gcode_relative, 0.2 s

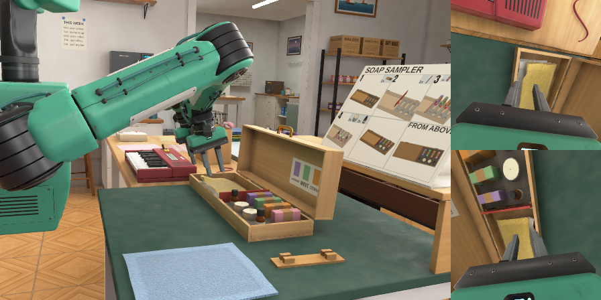R 555 138 111, 30 0 -95, -95 1 -30, 30. L 556 306 110, 30 -1 -95, 95 -1 30, 30. Base. Camera 153 -957 379, 36 92 -17, 93 -36 5

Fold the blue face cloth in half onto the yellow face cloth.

T1 G91 G1 X-8.4 Y-13.3 Z1.1 A0.2 B0.7 C0.0 S35.3
T2 G91 G1 X-8.6 Y-12.2 Z0.8 A0.2 B0.7 C0.0 S35.2
